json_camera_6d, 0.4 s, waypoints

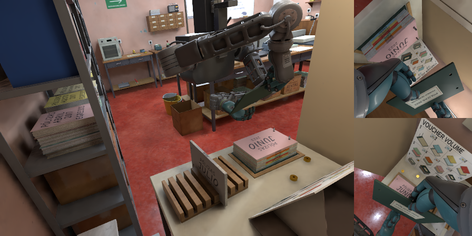R 318 -119 673, -16 37 92, 45 85 -27, 0, tips 14 39 125, 24 53 125, 7 54 125, -10 43 56. L 297 -54 797, 18 -29 -94, -44 -88 19, 26, tips 15 -26 124, 21 -67 125, 4 -66 125, -12 -68 121. Base. Camera 569, -12 -88 -45
{"right": {"position": [0.318, -0.119, 0.673], "rotation": [0.877, -0.374, 0.301, 0.454, 0.850, -0.266], "gripper": 0.000, "thumb": [0.014, 0.039, 0.125], "index": [0.024, 0.053, 0.125], "middle": [0.007, 0.054, 0.125], "ring": [-0.010, 0.043, 0.056]}, "left": {"position": [0.297, -0.054, 0.797], "rotation": [0.881, -0.379, 0.284, -0.439, -0.878, 0.190], "gripper": 0.026, "thumb": [0.015, -0.026, 0.124], "index": [0.021, -0.067, 0.125], "middle": [0.004, -0.066, 0.125], "ring": [-0.012, -0.068, 0.121]}, "base": [0.000, 0.000, 0.000]}

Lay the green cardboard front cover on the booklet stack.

{"right": {"position": [0.319, -0.119, 0.673], "rotation": [0.875, -0.375, 0.305, 0.457, 0.850, -0.264], "gripper": 0.000, "thumb": [0.016, 0.070, 0.110], "index": [0.021, 0.040, 0.120], "middle": [0.005, 0.041, 0.119], "ring": [-0.010, 0.043, 0.056]}, "left": {"position": [0.297, -0.054, 0.793], "rotation": [0.880, -0.381, 0.284, -0.441, -0.877, 0.190], "gripper": 0.024, "thumb": [0.015, -0.028, 0.124], "index": [0.021, -0.067, 0.125], "middle": [0.004, -0.066, 0.125], "ring": [-0.012, -0.067, 0.122]}, "base": [0.000, 0.000, 0.000]}
